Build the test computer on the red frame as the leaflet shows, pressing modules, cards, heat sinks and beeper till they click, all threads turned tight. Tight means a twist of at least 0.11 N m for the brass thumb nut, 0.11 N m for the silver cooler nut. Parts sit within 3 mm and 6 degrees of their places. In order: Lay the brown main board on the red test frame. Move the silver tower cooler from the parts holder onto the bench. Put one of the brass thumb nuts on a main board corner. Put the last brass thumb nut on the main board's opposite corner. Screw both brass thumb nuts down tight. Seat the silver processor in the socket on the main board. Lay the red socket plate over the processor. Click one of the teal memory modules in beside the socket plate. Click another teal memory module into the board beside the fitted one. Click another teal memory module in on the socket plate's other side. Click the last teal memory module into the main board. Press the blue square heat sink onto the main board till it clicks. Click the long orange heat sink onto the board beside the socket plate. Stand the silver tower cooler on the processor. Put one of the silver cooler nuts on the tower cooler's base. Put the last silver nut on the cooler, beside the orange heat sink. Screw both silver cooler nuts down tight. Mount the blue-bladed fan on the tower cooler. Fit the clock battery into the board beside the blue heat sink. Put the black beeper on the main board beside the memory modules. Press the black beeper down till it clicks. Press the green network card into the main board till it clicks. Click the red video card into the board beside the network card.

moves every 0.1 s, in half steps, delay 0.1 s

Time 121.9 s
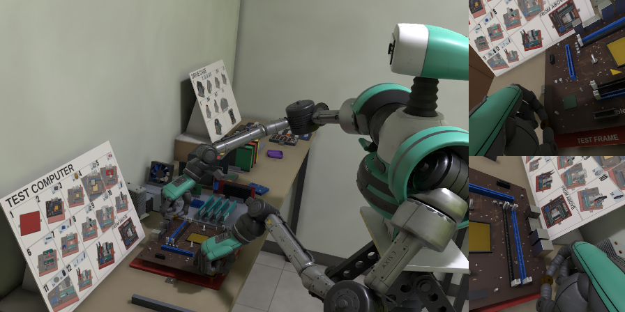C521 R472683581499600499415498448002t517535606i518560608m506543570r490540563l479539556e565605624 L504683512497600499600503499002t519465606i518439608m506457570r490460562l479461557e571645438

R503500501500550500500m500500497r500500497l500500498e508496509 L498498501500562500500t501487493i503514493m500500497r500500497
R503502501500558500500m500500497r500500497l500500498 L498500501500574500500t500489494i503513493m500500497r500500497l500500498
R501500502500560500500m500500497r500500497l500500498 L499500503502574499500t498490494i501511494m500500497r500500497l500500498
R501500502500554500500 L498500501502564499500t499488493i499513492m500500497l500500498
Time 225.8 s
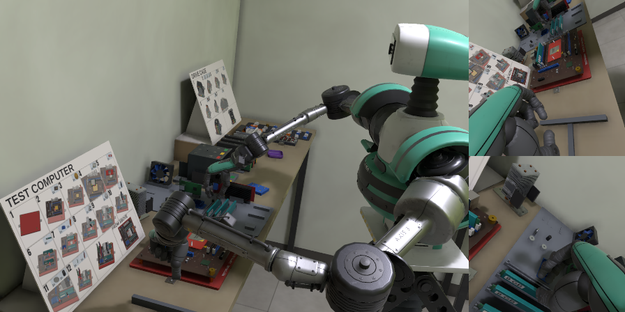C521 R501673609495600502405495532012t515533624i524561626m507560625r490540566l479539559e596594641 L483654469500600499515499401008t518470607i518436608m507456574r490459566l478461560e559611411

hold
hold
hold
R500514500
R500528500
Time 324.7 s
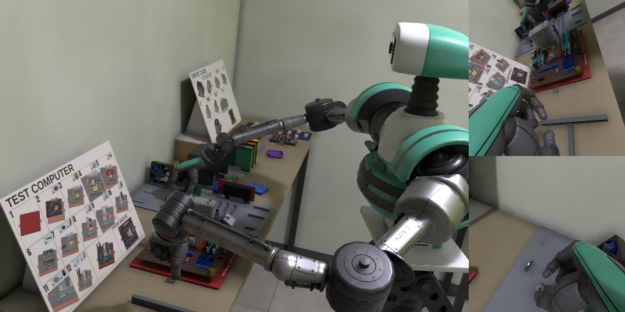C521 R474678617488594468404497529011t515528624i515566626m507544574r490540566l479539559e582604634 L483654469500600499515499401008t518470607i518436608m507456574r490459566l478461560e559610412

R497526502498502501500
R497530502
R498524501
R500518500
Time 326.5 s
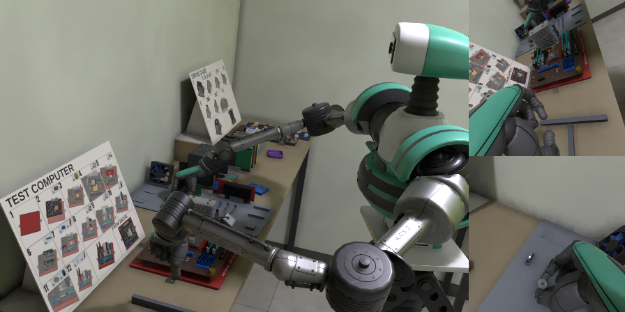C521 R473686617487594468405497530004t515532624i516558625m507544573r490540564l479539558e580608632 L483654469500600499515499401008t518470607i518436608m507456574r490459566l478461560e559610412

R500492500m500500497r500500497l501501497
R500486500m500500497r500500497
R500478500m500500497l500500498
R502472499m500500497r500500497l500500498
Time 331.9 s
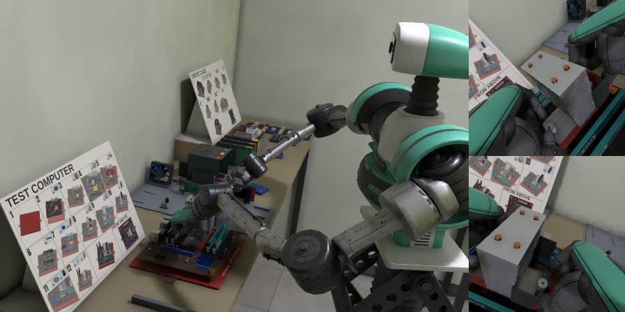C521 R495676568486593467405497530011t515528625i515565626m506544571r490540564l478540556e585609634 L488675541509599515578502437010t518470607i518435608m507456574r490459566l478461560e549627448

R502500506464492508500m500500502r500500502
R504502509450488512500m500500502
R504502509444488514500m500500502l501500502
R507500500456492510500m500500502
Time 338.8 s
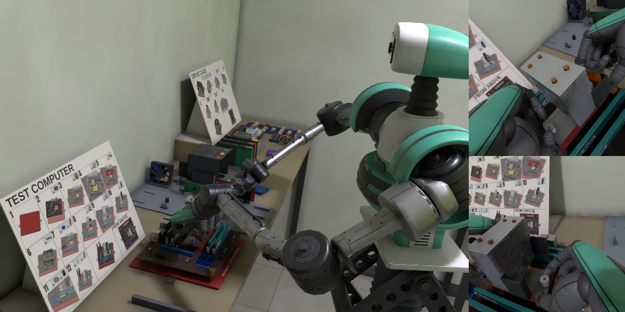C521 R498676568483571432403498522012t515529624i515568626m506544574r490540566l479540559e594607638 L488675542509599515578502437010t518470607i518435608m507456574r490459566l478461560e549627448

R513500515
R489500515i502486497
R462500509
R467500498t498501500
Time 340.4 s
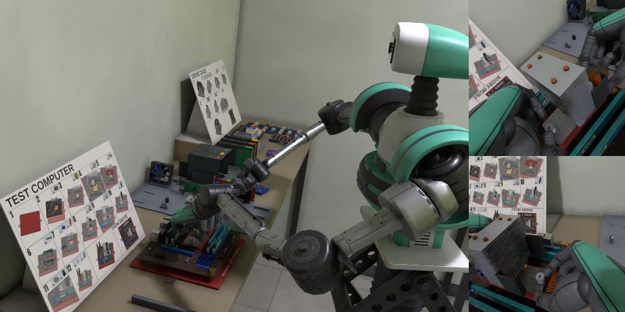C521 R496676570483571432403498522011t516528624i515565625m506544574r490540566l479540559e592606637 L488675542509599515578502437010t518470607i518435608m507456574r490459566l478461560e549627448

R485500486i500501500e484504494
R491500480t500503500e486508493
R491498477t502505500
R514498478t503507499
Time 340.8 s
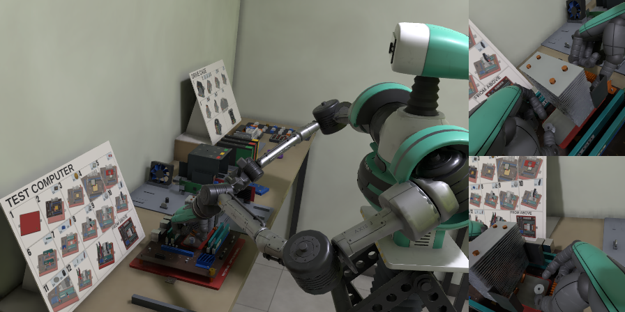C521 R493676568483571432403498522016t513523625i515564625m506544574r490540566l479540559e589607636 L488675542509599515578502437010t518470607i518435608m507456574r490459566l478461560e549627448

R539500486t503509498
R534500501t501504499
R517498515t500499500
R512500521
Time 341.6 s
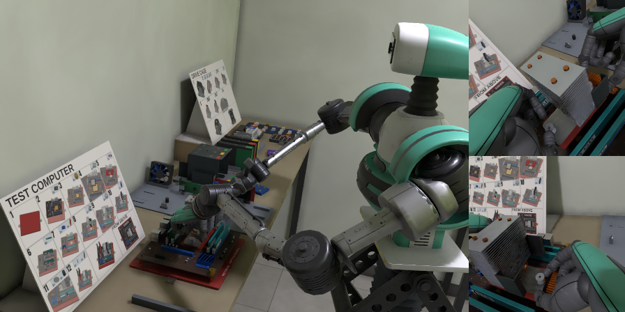C521 R496676570483571432403498522011t516528624i515564625m506544574r490540566l479540559e592605638 L488675542509599515578502437010t518470607i518435608m507456574r490459566l478461560e549627448

R485500486t498501500i500501501
R491498480
R491498477
R514498478t503507499
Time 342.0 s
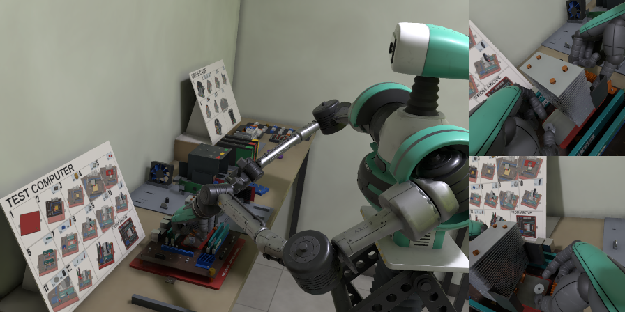C521 R493676568483571432402498522016t512523625i515565626m506544574r490540566l479540559e589607636 L488675542509599515578502437010t518470607i518435608m507456574r490459566l478461560e549627448

R539498486t503508499
R533500499
R516500513t500499500
R510500522i500497499
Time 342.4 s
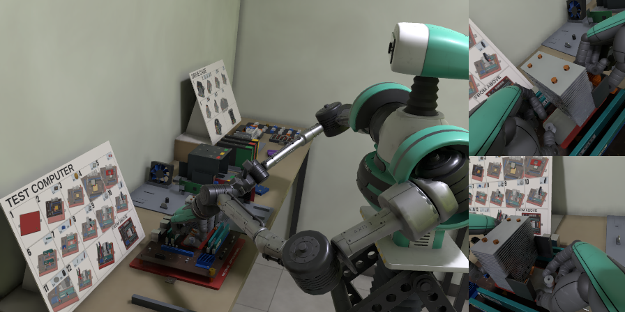C521 R498676566483571432403498522011t515531624i515569627m506544574r490540566l479540559e594608637 L488675541509599515578502437010t518470607i518435608m507456574r490459566l478461560e549627448

R510500525i500495498
R485500520i500492498
R460500513i500492498
R466500499i500497500
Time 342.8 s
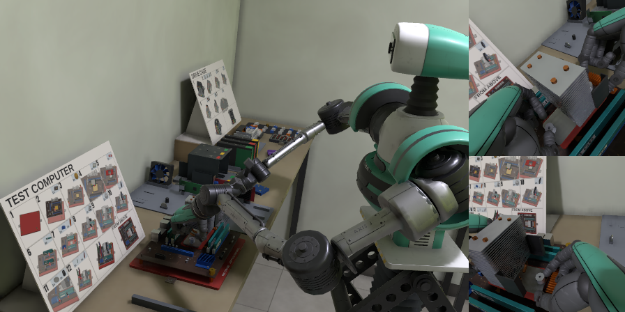C521 R495676571483571432403498522011t516528624i515564625m506544574r490540566l479540559e592606637 L488675542509599515578503437010t518470607i518435608m507456574r490459566l478461560e549627448

R485500486i500500501
R491500480t500503500i500502501
R493498476t501505499
R515498480t503507499
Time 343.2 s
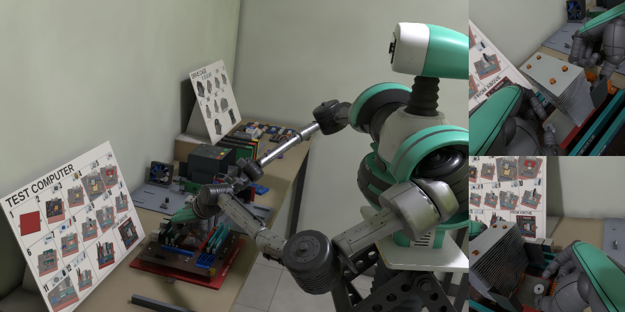C521 R493676568483571432403498522016t513523625i515564626m506544574r490540566l479540559e589607636 L488675542509599515578502437010t518470607i518435608m507456574r490459566l478461560e549627448

R539498486t503509499
R533498499t501504500
R516500513t500499500
R510502522i500497499
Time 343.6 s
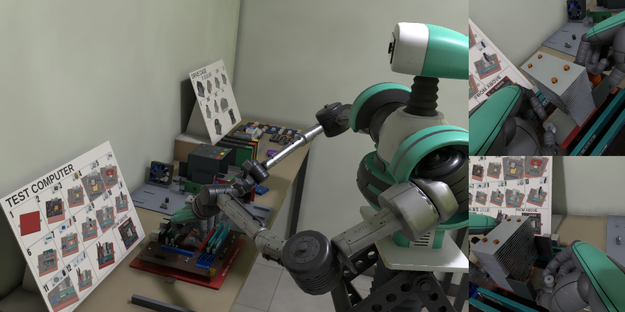C521 R498676566483571432403498522011t515531624i515569627m506544574r490540566l479540559e594608637 L488675541509599515578502437010t518470607i518435608m507456574r490459566l478461560e549627448

R510502525i500494498
R485502520i500492498
R462500511i500492498
R466498499i500497500
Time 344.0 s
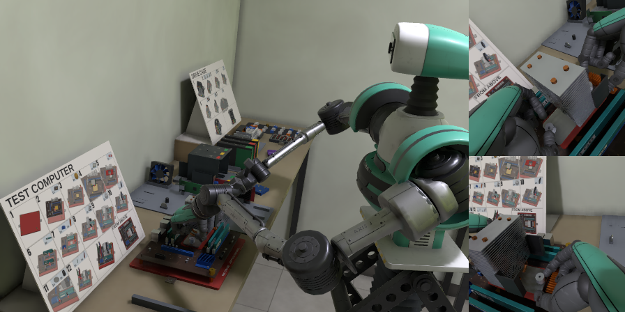C521 R495676571483571432403498522011t516528624i515563625m506544574r490540566l479540559e592606637 L488675542509599515578503437010t518470607i518435608m507456574r490459566l478461560e549627448

R484500487t498501500i500501500
R491498480
R493498476t501505500e488508493
R514500478t502507499
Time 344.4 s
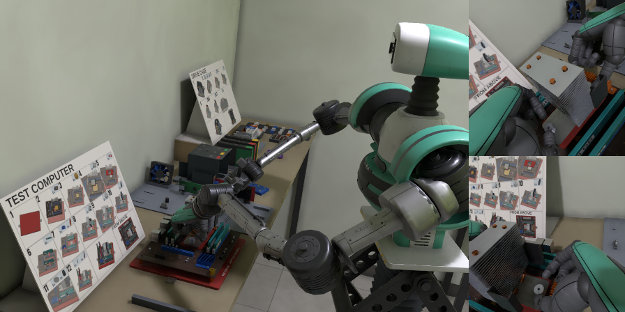C521 R493676567483571432403498522015t513524625i515564625m506544574r490540566l479540559e589607636 L489675542509599515578502437010t518470607i518435608m507456574r490459566l478461560e549627448

R539500486t503508499i500501501
R536498500t501504499
R515498514t501500500
Rt500498500
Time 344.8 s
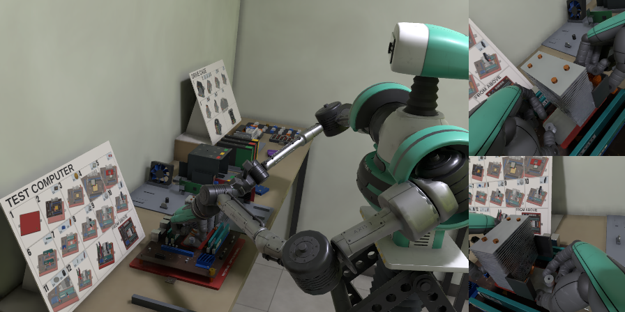C521 R498676566483571432403498522011t515531624i515569626m506544574r490540566l479540559e594607637 L488675541509599515578502437010t518470607i518435608m507456574r490459566l478461560e549627448

Ri500494498
Ri500493498
Ri500492498
hold
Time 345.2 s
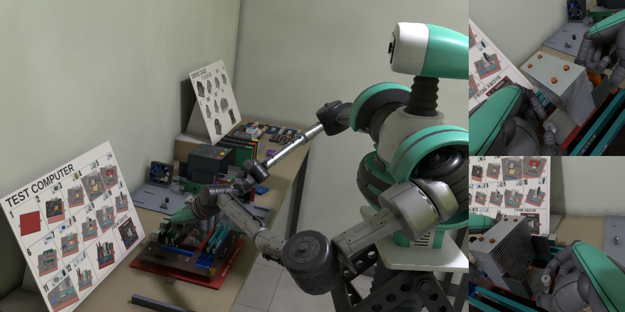C521 R498676567483571432403498522013t515529624i515569626m506544574r490540566l479540559e594607638 L488675541509599515578502437010t518470607i518435608m507456574r490459566l478461560e549627448

R507500507i500491498 L502502499
R513500515i500490498 L500510500
R502500518 L501516502498498501500
R476500514i501489498 L503518501
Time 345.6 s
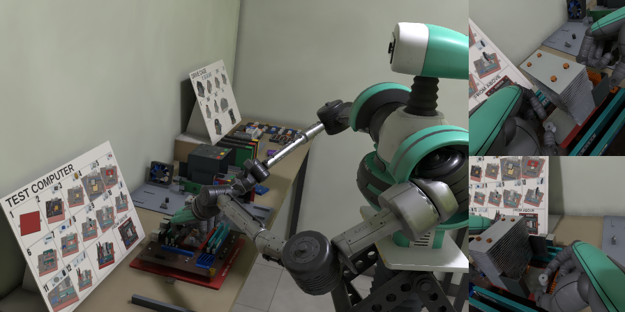C521 R499676569483571432403498523012t515529624i514568626m506544574r490540566l479540559e595606638 L488677541509599515578502438010t518470607i518435608m507456574r490459566l478461560e550627449

R460500505i501491498 L503514493
R472500495t498501500i500499500 L504508481
R489500483i499505501 L506502481
R490498478t499505499i499506501 L509500496i500502500
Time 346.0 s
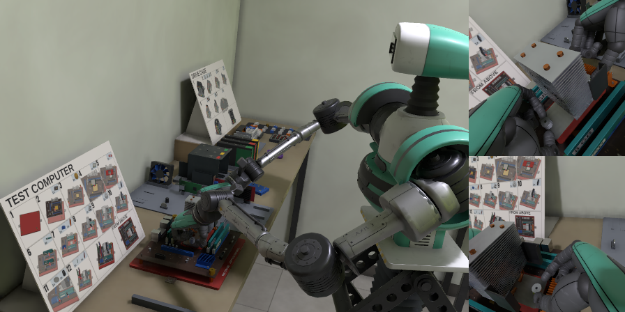C521 R493676570483571432403498522012t514525625i516559624m506544574r490540566l479540559e590606637 L489679539508599514578503438011t518470607i517433608m507456574r490459566l478461560e551628446

R500498476 L514500510i500504499
R526498482t502509499 L522502514i501506499
R540498492t503508499 L514502520i501507498
R529496507t502503500 L489500527i501508497
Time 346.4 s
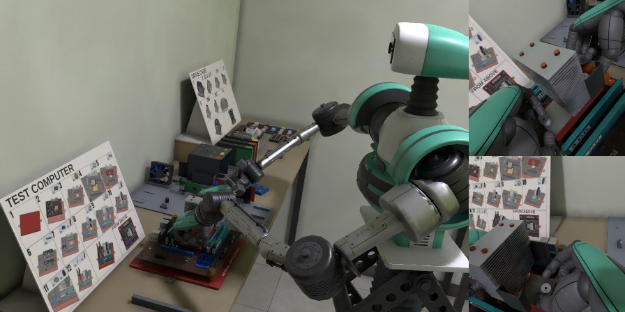C521 R497676566483571432403498522009t514531624i515565625m506544574r490540566l479540559e593608637 L490679541508599514579502438011t516471607i517432609m507456574r490459566l478461560e551629448

R513498515t501499500 L476498526i501507497
R512500521t500497500 L477498506501500502500i500502499
R501500523i501493499 L483500490i500498501
R472500516i501491499 L482498484t499497499
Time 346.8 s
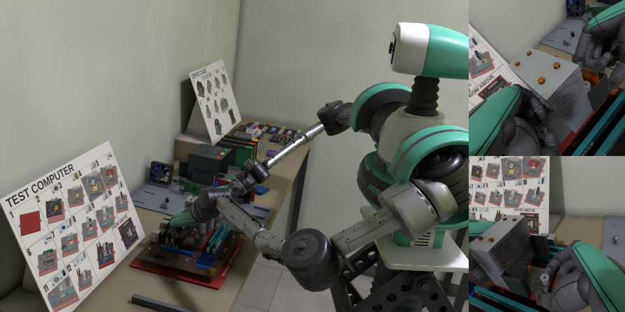C521 R499676569483571432403498522013t515530624i515571626m506544574r490540566l479540559e595606638 L487679544508599514578503438011t520473608i518438607m507456574r490459566l478461560e550628452

R458500507i501492499 L487498477t497497498
R469500494i500498500 L507500468t495496497e505500465
R486500483i499502500 L525502476t495496497e510502462
R490498478t500504500 L527502496t499499499
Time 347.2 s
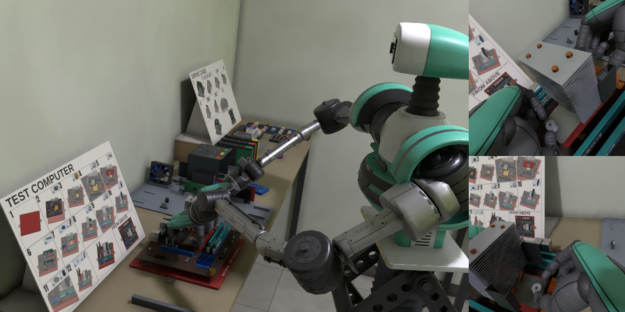C521 R493676569483571432403498522015t513523625i516563625m506544574r490540566l479540559e590606637 L488679539507599515578503438009t516470606i518435608m507456574r490459566l478461560e551628446

R501498477t501507500 L521500513t501501500
R529500482t502509499i500501500 L522502519t501501501
R542498491t502509499 L514502520t501501501i501506498
R528498505t501502500 L488500525i501507497
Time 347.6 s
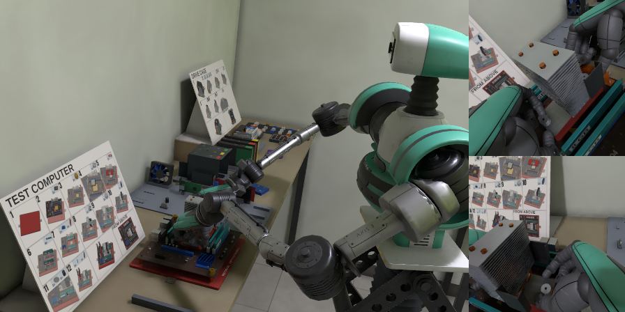C521 R497676566483571432403498522009t515530624i515566625m506544574r490540566l479540559e593608637 L490679541508599514578503438011t516470606i517432609m507456574r490459566l478461560e551629447

R513498515t500499500 L474498525i501506497
R511500524t500497500i500495499 L475498505i500501499
R500502524t500498500i500492499 L483500490i500499501
R472502516i500491498 L480498482
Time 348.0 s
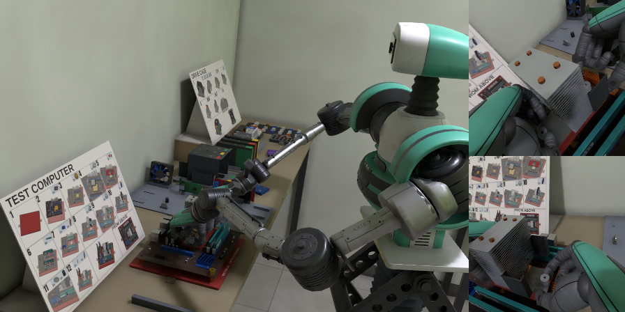C521 R499676570483571432403498522012t516529624i515568626m506544574r490540566l479540559e595606638 L487679544508599514578503438011t520473608i518437607m507456574r490459566l478461560e549627452

R458500507i501493499 L487498477t497497499
R469500494i500499500 L507500468t495496497
R486502483t498501500i500502501 L525502476t496496497
R490500478t500504499 L527502496t499499499
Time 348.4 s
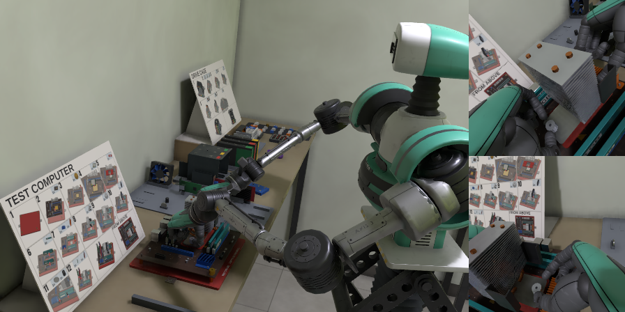C521 R493676569483571432403498522015t513523625i515563625m506544574r490540566l479540559e590606637 L488679539507599515579503438009t517470606i518435608m507456574r490459566l478461560e551628446

R501498477t501507499 L521500513t501501501
R528498484t502509499 L524502517
R540496492t502509499 L514502520i501506498
R528498505t501503500 L489502527i501507497
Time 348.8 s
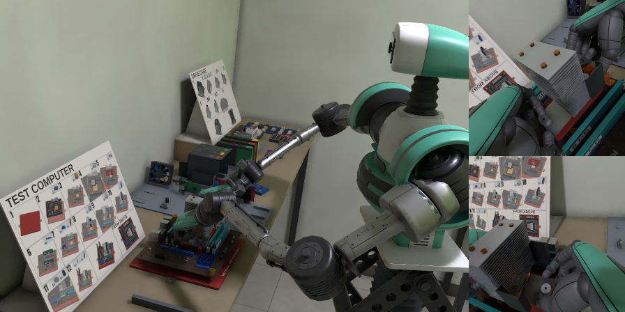C521 R497676566483571432403498523009t515531624i515565626m506544574r490540566l479540559e593608637 L490679541508599514579503438011t516470606i517433609m507456574r490459566l478461560e551629448

R513498515t500499500 L474500525i500506498
R511500524t500497500i500495498 L476498504i500501500
R501502523i500493498 L483498490i500499501
R474502515i500491498 L482498484i500498501
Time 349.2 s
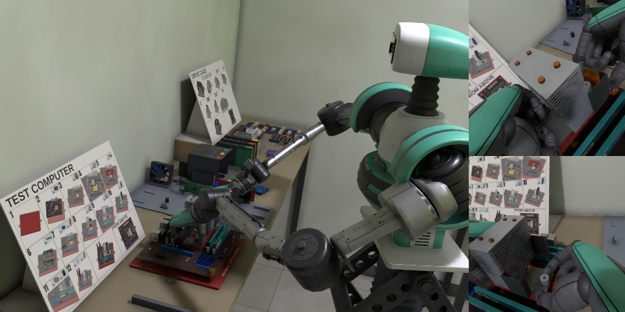C521 R499676570483571432403498522012t516529624i515568626m506544574r490540566l479540559e595606638 L487679544508599514578503438011t520473608i518437607m507456574r490459566l478461560e550628452

R458500507 L487500477t497497498
R469500494t498501500i500498500 L507500468t495496497
R486500483t498501500i500501500e484504494 L524502474t496496497
R490498478i500502501 L525500495e505502482
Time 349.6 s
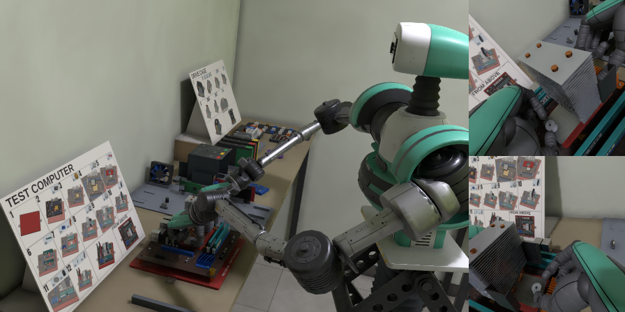C521 R493676570483571432403498522014t514524625i515563625m506544574r490540566l479540559e590606637 L487679539508599515578503438009t517470606i518436608m507456574r490459566l478461560e551629447

R500498478t501507499i500502500 L521500513t501500500e498498501
R528498484t502509499 L522502519t501501501
R542498491t502509499 L514502520i501506498
R528498505t501503499 L488500525i501507497
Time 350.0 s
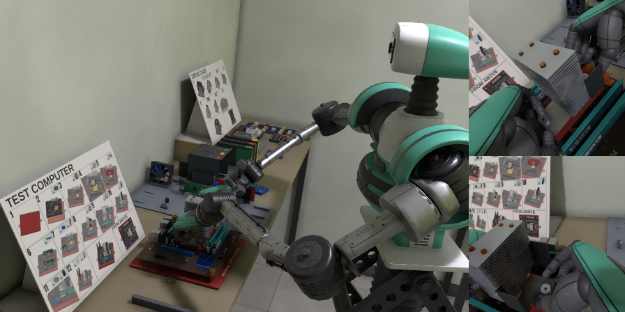C521 R496676566483571432403498522010t514530624i515564625m506544574r490540566l479540559e593608637 L491680541508599515578503438011t516470606i517431609m507456574r490459566l478461560e551629447

R513498515t501499500 L474498525i501506497
R510502522t500497500i500495499 L475498505t501500500i500501499
R500502522i500492499 L483500490i499499501
R472500516i500491499 L480498482
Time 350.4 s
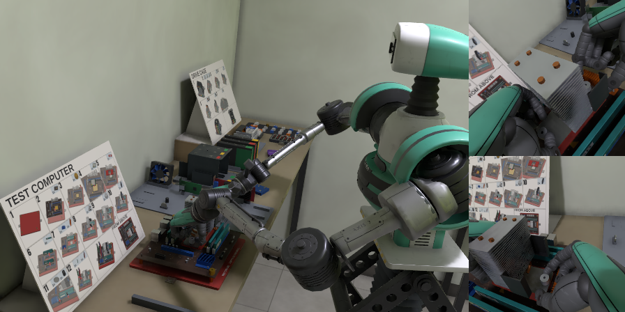C521 R499676569483571432403498522012t515530624i515570626m506544574r490540566l479540559e594606638 L487680544508599514578502438011t520473607i518437607m507456574r490459566l478461560e549627452

R458500507i500492499 L487498477t497497499i500499501
R471502496i500498500 L507500468t495496498
R486502483t499501500i500502500 L525502476
R490498478 L527502496t499499499
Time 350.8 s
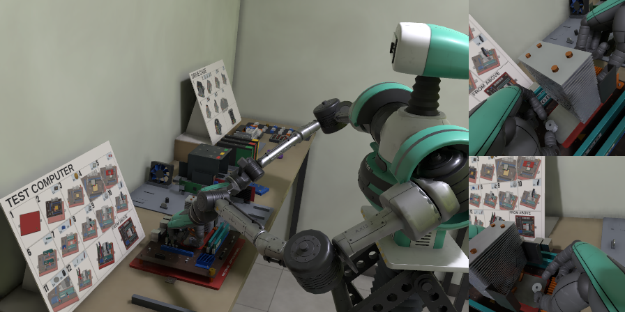C521 R493676570483571432403498522014t514524625i515562625m506544574r490540566l479540559e590606637 L487679539508599515578503438009t517470606i518436608m507456574r490459566l478461560e551628446

R501498477t501507500 L521500513t501501500
R528498484t502509499 L524502517
R542498491t502508499i500501500 L514502520i501506498
R529498507t501502499 L489502527i501508497
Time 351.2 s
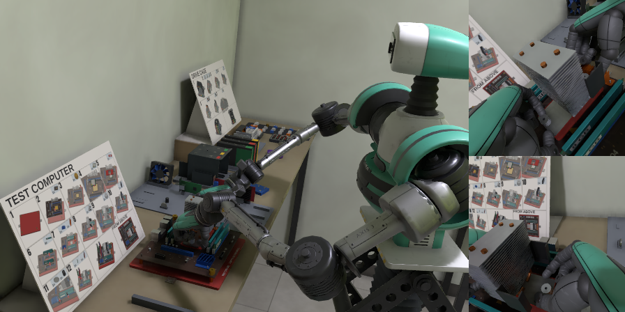C521 R497676566483571432403498523009t515531624i515565625m506544574r490540566l479540559e593608637 L490679541508599514579503438011t516470606i517432609m507456574r490459566l478461560e551629448

R511498512t500499500 L476500529
Rt500497500i500495499 L482498517i500501499
Ri500493499 Li500499501
R502500503i500492499 Li500498501
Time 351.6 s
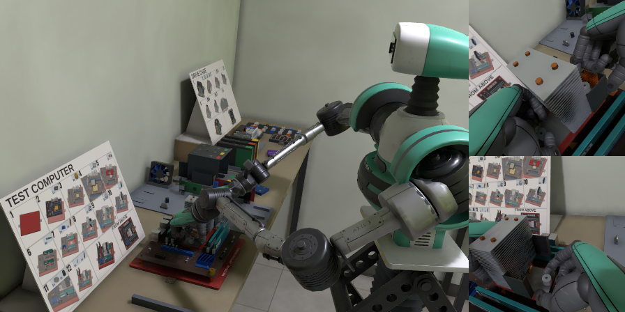C521 R498676567483571432403498522013t515530624i515570626m506544574r490540566l479540559e594607637 L487680545508599514578503438010t518472607i518437607m507456574r490459566l478461560e550628453

Ri500491498
Ri501490498 Lt499498499
R508502509i501489498 L495500493
R514502517i501489498 L491500487
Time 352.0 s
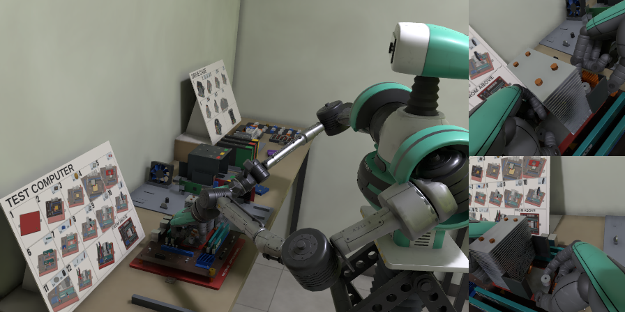C521 R498676567483571432403498522013t515529624i515569626m506544574r490540566l479540559e594607638 L487680545508599515578503438010t518471607i518436608m507456574r490459566l478461560e550628452

R494500519i501487497 L486498483t498498499
R463500513i501487497 L479498480i499499500
R460500501t498502500 L494500473t495497498
R478502486i499502501 L514502464t494495497
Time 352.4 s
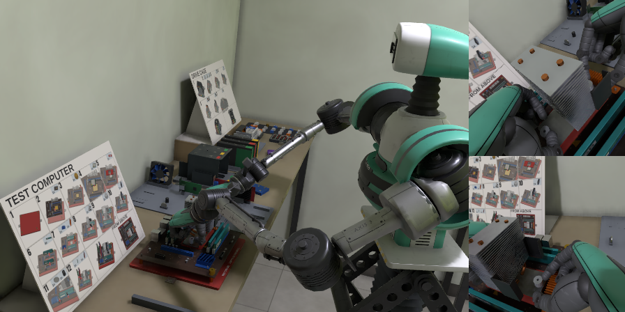C521 R494676571483571432403498522008t516527624i516557624m506544574r490540566l479540559e591605637 L486679541507599514578503438011t519472607i518435608m507456574r490459566l478461560e550628450

R490500478t498502500i499507502 L525502480
R490498478t500505499 L522500504t501500500i500501500
R512498482t501508499 L521500517t502502501e497498502
R539498486t502509499i500503500 L522502519e498500504
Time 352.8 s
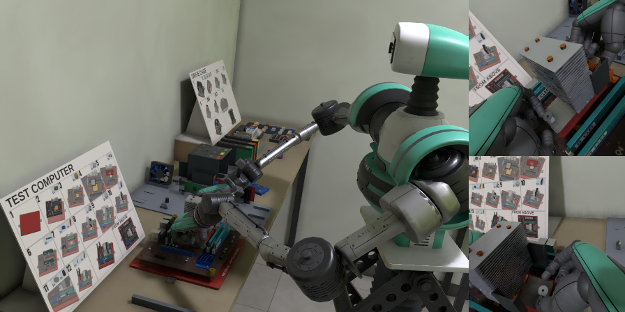C521 R492676567483571432403498522015t514524625i515563625m506544574r490540566l479540559e590608636 L489679539507599515579503438010t516469605i517431609m507456574r490459566l478461560e551629447

R538498496i500502500 L505502521i501507498
R520498511t501500500 L480500528i502508497
R511500519t500498500 L475498520i501506498
R511500527i500494499 L479498497i500501500
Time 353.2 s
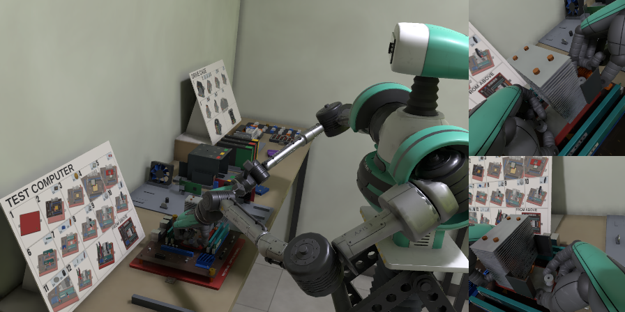C521 R498676567483571432403498522012t515530624i515572627m506544574r490540566l479540559e594607638 L487680544508599515578503438009t518472607i518438607m507456574r490459566l478461560e549628452

R491500523t500498500i500491498 L483498485i499498501
R463500513t500499500i500490498 L480498482
R460500501i500493499 L495500475t496497498
R478502489i500500501 L517502469t495496498i500499500
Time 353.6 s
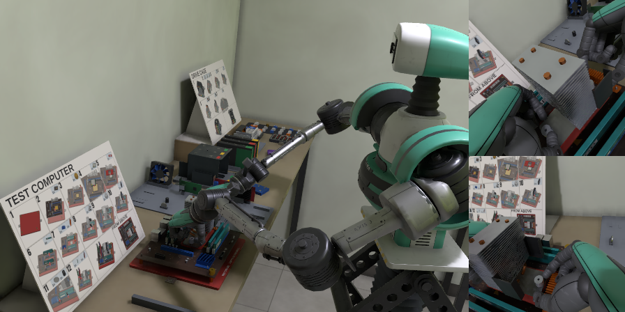C521 R494676570483571432403498522010t516528624i515562625m506544574r490540566l479540559e591606637 L486679541508599515578503438010t519472607i518436608m507456574r490459566l478461560e550627450

R489502481t499502500i500502501 L528502484
R490498478 L522500504t500499500
R511498480t502508499 L521500517t501501500
R539498486t501509499 L522502519i501505498
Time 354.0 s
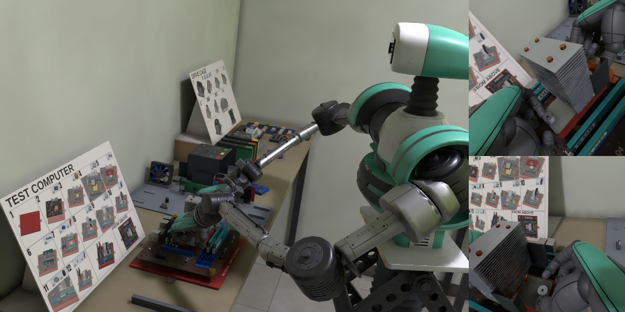C521 R493676567483571432403498522013t514526625i515564626m506544574r490540566l479540559e590608636 L490679540508599515579503438011t517469606i517430609m507456574r490459566l478461560e551629447

R538498496t501506499i500501500 L506502523i501507498
R521498513t500500499 L480500528i501508498
R511500519t500498500 L474498518t502500501i501506498
R510502525i500494498 L479498497i500500499
